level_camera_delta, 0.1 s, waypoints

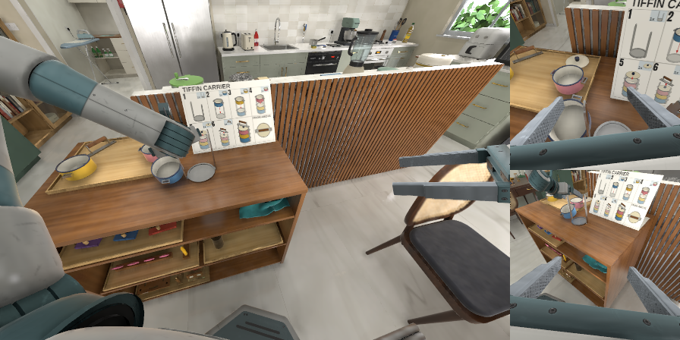R 326 264 264, -69 54 48, 64 16 75, 128. L -290 363 525, -41 54 74, 83 -12 54, 121. Base. Camera 517, 0 69 72, 100 0 0

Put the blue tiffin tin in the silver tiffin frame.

R500500500500500500500 L486555447503470497507 B500500500
